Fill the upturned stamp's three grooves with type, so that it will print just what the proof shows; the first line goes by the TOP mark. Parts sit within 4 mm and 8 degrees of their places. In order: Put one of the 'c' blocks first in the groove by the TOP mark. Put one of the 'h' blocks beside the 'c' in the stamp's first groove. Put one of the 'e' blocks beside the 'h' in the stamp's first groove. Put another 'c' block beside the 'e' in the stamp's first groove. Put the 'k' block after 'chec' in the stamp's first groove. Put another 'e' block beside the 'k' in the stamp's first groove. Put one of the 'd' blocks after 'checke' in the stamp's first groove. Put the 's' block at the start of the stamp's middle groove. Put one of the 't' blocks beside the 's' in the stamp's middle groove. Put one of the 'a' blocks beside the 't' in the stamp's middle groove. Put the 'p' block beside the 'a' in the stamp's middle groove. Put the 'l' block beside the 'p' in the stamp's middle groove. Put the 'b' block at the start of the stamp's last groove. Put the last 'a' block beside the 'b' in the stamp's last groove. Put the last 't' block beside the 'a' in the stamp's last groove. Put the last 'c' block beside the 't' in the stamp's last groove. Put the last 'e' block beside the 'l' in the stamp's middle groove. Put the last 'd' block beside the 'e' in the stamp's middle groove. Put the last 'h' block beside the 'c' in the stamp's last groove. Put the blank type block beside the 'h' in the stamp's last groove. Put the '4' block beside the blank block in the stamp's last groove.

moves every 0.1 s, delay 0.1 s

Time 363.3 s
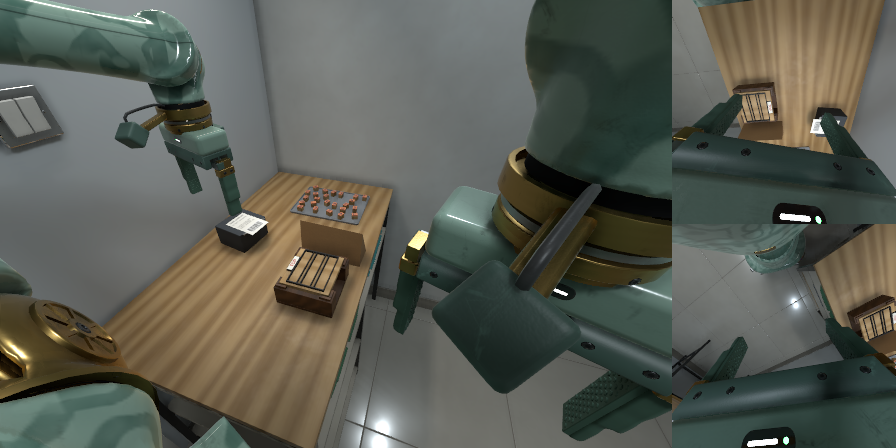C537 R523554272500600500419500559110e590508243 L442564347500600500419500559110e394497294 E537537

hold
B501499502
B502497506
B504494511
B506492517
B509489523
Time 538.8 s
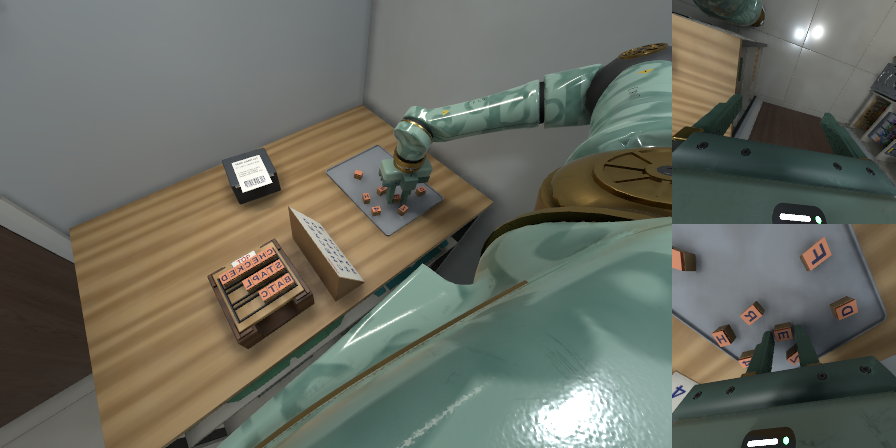C556 R537638360500600500599500516021e592545329 L367557204500600500424500435110e408490145 E460556

hold
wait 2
R500492500
R499483499
R495475496500502500500
R489471491499504500500
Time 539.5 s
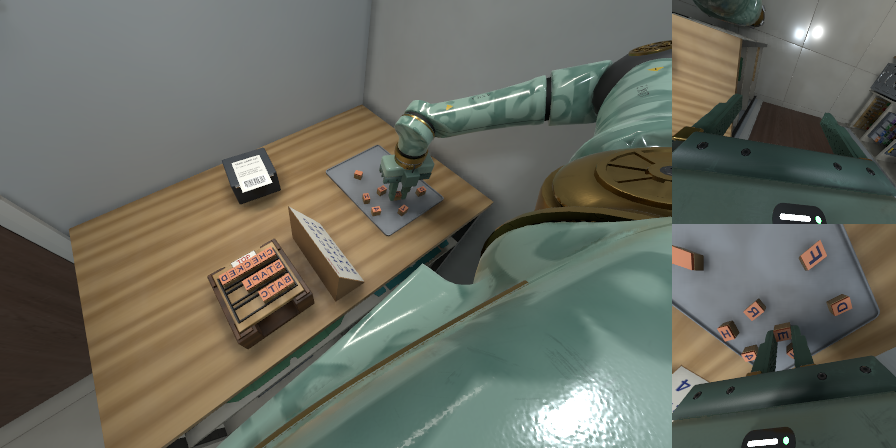C556 R536633359500600501599500515021e593544329 L367557204500600500424500435110e408490145 E460556

R477470481499508500500
R465472472500513500500e490496509
R457473466500516500500
R455473464499516500500
R455476462499516500500
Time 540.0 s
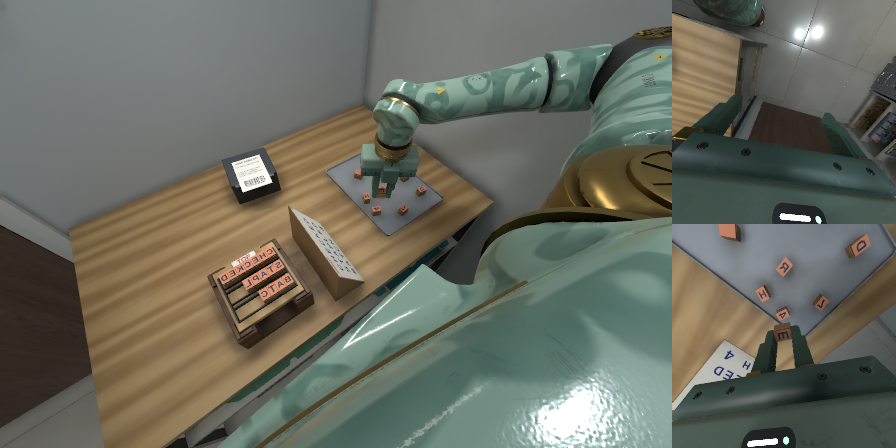C556 R521618347500600501600500495021e590542331 L367557204500600500424500435110e408490145 E460556

R454477462499517500500
R453478462499517500500
R454480463499517500500
R454488463500517500500
R455496463500517500500
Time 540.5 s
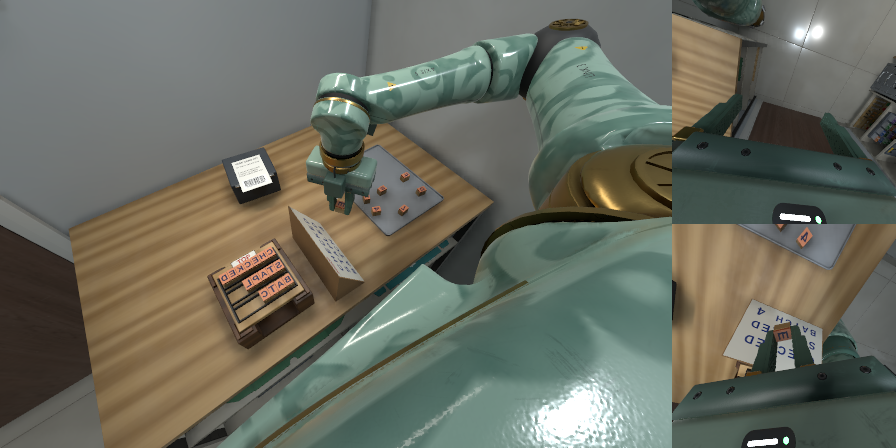C556 R496606327500600500594500465021e570543342 L367557204500600500424500435110e408490145 E460556

R454500462500517500500e439510509
R454500463499517501500
R454500463499517501500
R455501463500517501500
R455503463500516501500
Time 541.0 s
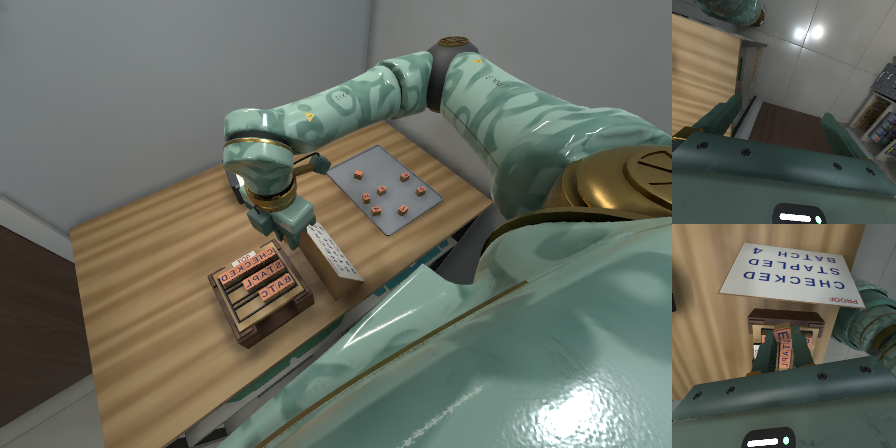C556 R472606307501600500578499438021e537549345 L367557204500600500424500435110e408490145 E460556

R455506464500516501500
R461508469500514500500
R469510475500512500500
R481512484500508501500
R490513492
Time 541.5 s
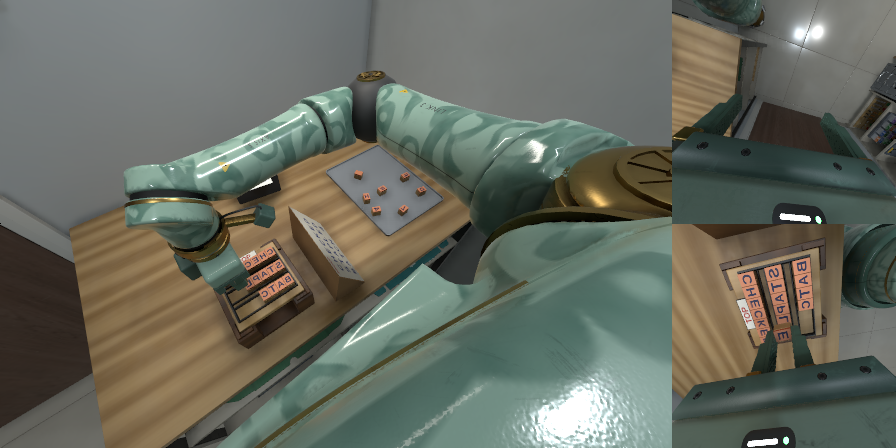C556 R452610290501600500560500420021e510556336 L367557204500600500424500435110e408490146 E460556

R497509498500501501500
R500504500
hold
hold
hold
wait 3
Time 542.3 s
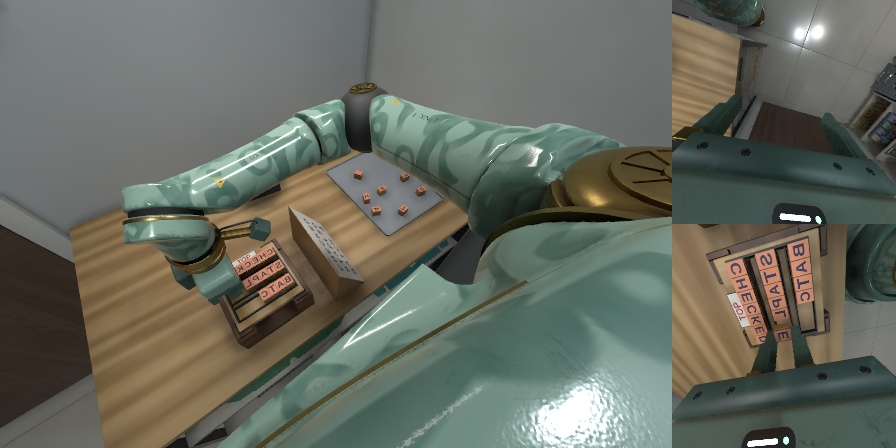C556 R451613289500600500558500419021e508559334 L367557204500600500424500435110e408490145 E460556

R501501500
R501503500
R501506501
R501508501
R502509501
R503508501
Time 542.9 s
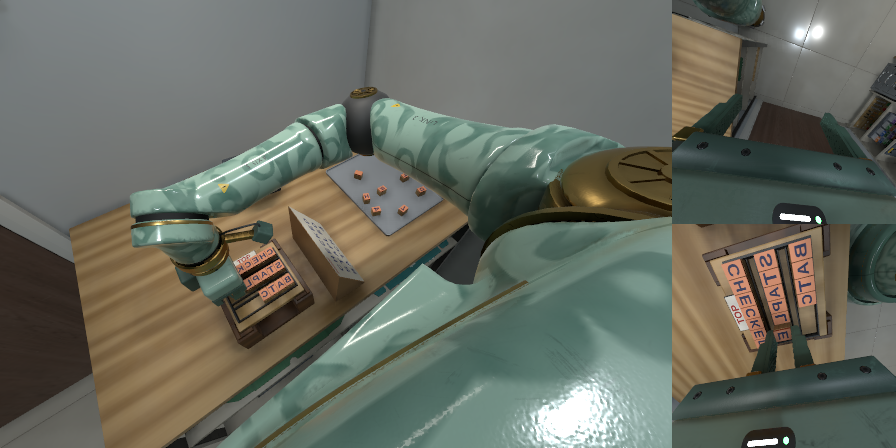C556 R451616289500600500558500419021e509560334 L367557204500600500424500435110e408490145 E460556

R502508501
R502510501
R502512501
R502513501
R502511501
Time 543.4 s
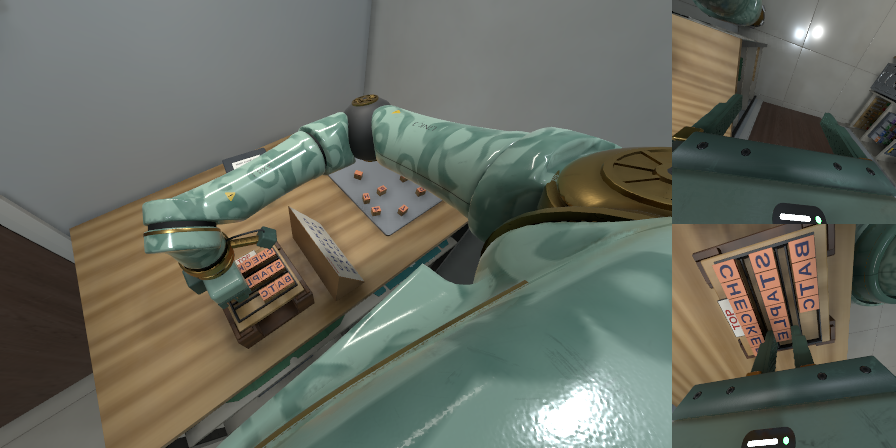C556 R451620289499600500559500419021e510563334 L367557204500600500424500435110e408490146 E460556

hold
R502512501
hold
R502511501
R501505501
R500500501500500499510
R500499501500500499505
